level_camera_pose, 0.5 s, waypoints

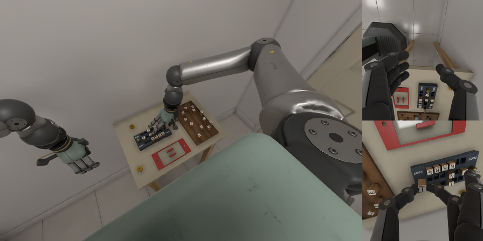R -75 608 381, -20 98 1, -89 -17 -41, 10, tips 0 -15 144, 23 83 143, 0 13 146, -23 86 142. L -387 556 180, 0 100 0, -52 0 86, 52, tips 0 35 145, 23 -34 147, 0 -34 147, -23 -34 147. Base. Head -31 56. Camera 1505, 0 83 56, 100 0 0
R481652345480598501411483459010t500500500i500500500m500500500r500500500 L403639295500600500448500586052t500500500i500500500m500500500r500500500 B500500500 E500500

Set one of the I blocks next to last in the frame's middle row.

R468659345474597502417479448000t500512495i500496502m500482492r500503498 L403639295500600500448500586051t500499500
